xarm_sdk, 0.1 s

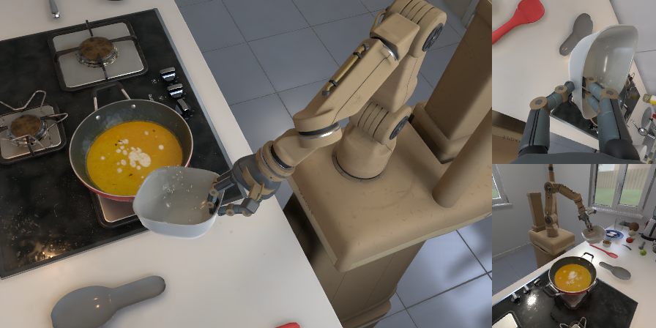R 409 73 239, 59 -9 -80, 60 -61 52, 0, tips 0 -6 121, 10 7 122, -10 6 123. Camera 563 442 948, -26 -50 -82, -92 39 6
arm.set_servo_cartesian([409.3, 72.7, 239.0, 147.0, -17.9, 55.8])
arm.set_gripper_position(0)
arm.move_thumb(0.0, -5.8, 121.0)
arm.move_index(9.7, 6.6, 122.3)
arm.move_middle(-9.7, 6.5, 122.9)

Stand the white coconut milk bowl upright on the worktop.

arm.set_servo_cartesian([396.4, 93.7, 208.7, 144.1, -12.9, 56.6])
arm.move_thumb(0.0, 13.1, 109.7)
arm.move_index(9.7, -10.8, 112.9)
arm.move_middle(-9.7, -6.2, 116.7)
